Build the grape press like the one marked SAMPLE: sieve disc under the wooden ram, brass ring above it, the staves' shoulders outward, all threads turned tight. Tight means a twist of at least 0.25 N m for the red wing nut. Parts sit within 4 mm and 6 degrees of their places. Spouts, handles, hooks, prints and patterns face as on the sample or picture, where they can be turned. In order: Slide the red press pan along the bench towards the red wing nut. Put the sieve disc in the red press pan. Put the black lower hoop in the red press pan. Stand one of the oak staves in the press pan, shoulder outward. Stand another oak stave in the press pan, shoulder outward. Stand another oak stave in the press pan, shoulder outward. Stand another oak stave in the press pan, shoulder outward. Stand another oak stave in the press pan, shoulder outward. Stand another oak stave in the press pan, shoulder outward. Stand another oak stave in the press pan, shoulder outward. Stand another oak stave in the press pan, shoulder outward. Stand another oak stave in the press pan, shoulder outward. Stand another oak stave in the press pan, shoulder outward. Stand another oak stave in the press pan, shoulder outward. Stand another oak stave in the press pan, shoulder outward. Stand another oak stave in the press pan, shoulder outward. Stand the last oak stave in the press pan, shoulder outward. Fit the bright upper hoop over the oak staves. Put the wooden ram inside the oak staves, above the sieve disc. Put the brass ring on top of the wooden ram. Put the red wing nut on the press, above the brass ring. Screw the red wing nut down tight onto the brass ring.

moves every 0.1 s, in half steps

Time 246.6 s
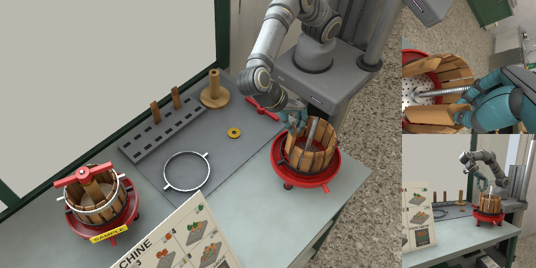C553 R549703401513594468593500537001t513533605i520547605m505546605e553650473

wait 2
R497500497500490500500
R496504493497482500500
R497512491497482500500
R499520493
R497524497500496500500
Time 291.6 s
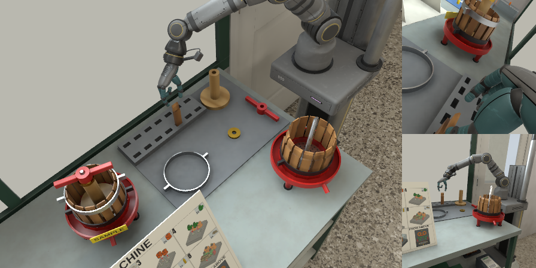C553 R463721449518596479426499433026t513513604i513566605m505536562e545649489

hold
hold
hold
Ri500501500
Rt500495501i501507501m499501510
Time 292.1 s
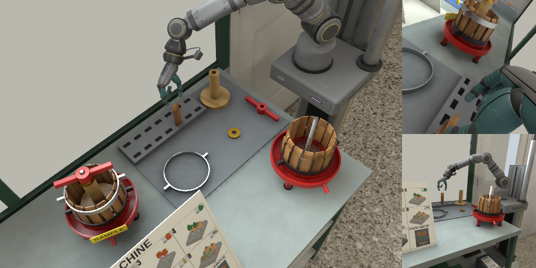C553 R463720449518596479426499433026t513513604i513566605m505536562e545649489

Rt500486501i504516501m499512529
Rt500480499i505517500m499531539
Rt500482498i505513499m500549531
Ri504509498m501538514
Rm501523502
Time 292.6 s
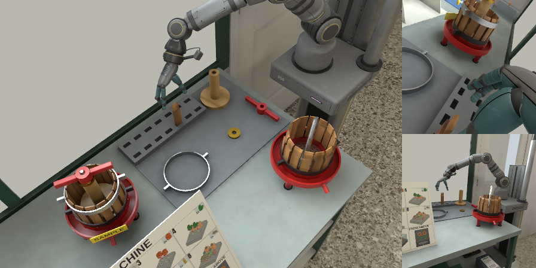C553 R463720449518596479426499433079t513491604i519586605m504579606e545649489

Rm501511499
hold
R500500500500502500500t500507501i500498501m500497500
R500498500503518503500t500512501i500492501m500489500
R501494499507540504500t500515501i500488501m500488500
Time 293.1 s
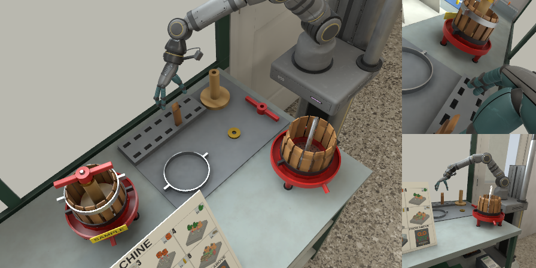C553 R463720449518596478424499435076t513496604i520585605m505584605e545649489

R504488499510558505500t500513500i500489500m500488500
R504486499511566506500t500512500i500490499m500488500e561472459
R503488500513568505500t500514500i500490500m500488500
R501494499513570505500t500508500i500488500m500488500
R501496499513570502500t500505500i500488500m500495500
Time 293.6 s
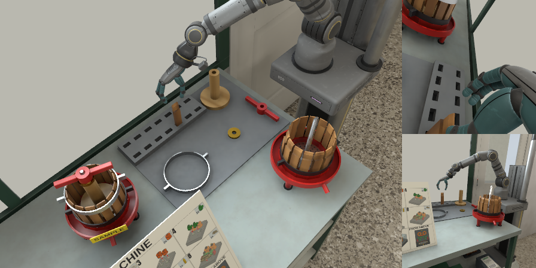C553 R463718449505598481403500476038t513515605i520567605m505565605e557643481

R500500497513570502500t500503500i500495500m500495500
R500502497514570500500t500503500i500496500m500497500
R500504497516570499500t500499500i500499500m500499500
R500506497514570498500t500504499i500496499m500498499
R500508497513570496500t500501500i500499500m500499500
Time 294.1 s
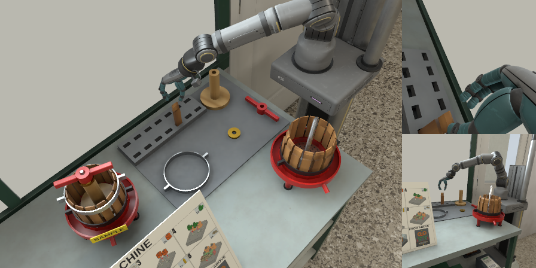C553 R463719449498599490404500527030t513518604i520559605m505560605e566653461

R499512496511570495500t500503500i500499500
R499516499513568493500t500506499i500497499m500497499
R499516499510560493500t500501500i501500500m500499500
R499514501507550493500t500499500i500501500m500501500
R499508501504530496500m500501501
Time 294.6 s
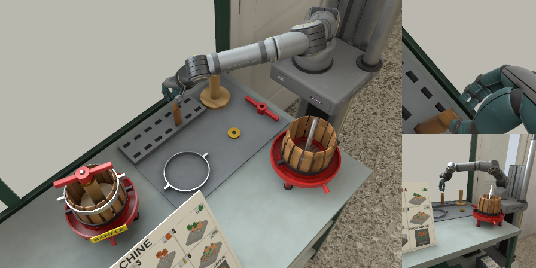C553 R464722449499600499427500568024t513521604i520558605m505558605e561669451

R500504503
R500500500500504500500
hold
R499500501
hold
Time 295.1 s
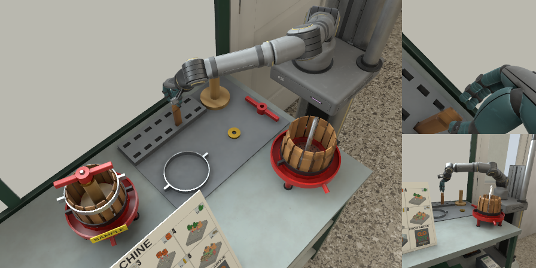C553 R464722449500600500432500573026t513520604i520559605m505559605e559671451

hold
hold
R499498501
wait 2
R500514503t500504500i500496500m500495499
R500526503m500495499
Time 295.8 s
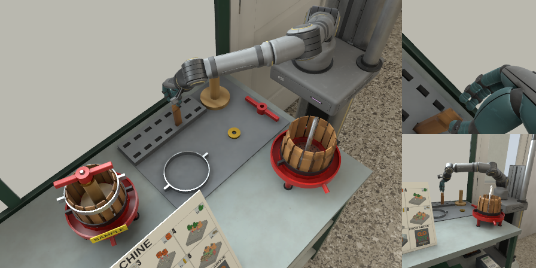C553 R463723449500600500432500573023t513521604i520557605m505556605e559671451

R500538503t500504500m500495500
R500538503t500504500i500496500m500496500
R500528503i500496500m500496500
Rt500503500i500496500m500495500
R499502501t500503500i500496500m500496500
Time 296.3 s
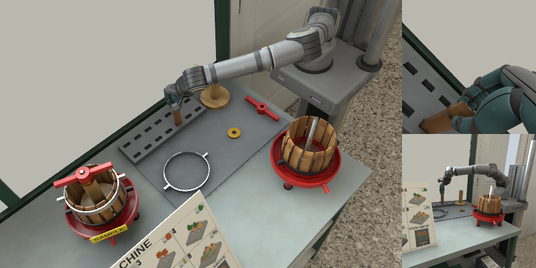C553 R463729449500600500432500573011t513527604i520551605m505550605e559673450

Rt500504500i500496500m500496500
Ri500496500m500495500
Rt500504500i500496500
Rt500504500i500496500m500495500
Rt500499500i500495500m501500500
